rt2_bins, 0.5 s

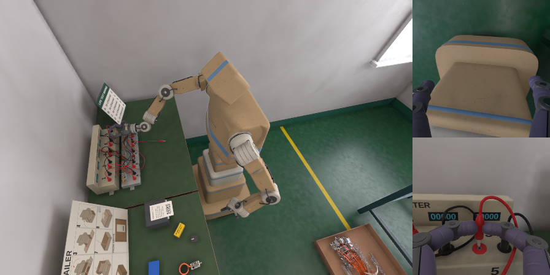R 729 -229 918, 100 -9 -3, -9 -100 0, 4, tips 0 -12 129, 0 8 130. L 26 315 501, -13 -23 -96, 99 7 -15, 126, tips 0 75 146, 0 -74 147. Base. Camera 348 680 1890, -18 -58 -80, -96 27 2

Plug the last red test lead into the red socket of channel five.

0 130 127 123 128 128 128 255 128 128 128 128 128 128 128 128 128 128 128 128 0 128 128 128 128 128 128 128 128 128
